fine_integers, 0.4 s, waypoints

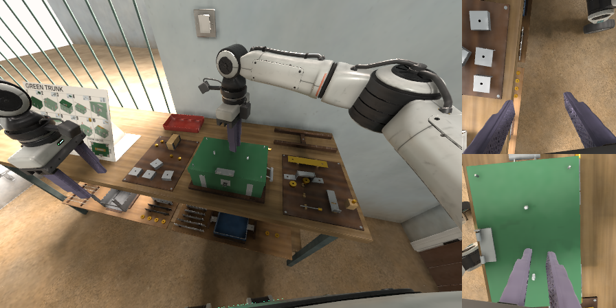R 545 -62 958, -2 -4 -100, 85 -52 0, 23. L 448 371 941, 0 0 -100, -100 4 0, 76. Base. Head -6 46. Camera 150 -8 1322, 69 -7 -72, -10 -99 0
54482,-6239,95757,27188,15272,-524,2252,44846,37089,94108,21788,-22591,-44,7593,0,0,0,-1012,7988

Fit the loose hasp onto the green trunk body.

48599,-15683,95944,24979,21018,-1827,4152,44835,37071,94110,21786,-22593,-48,7593,10,2,0,-1010,7989
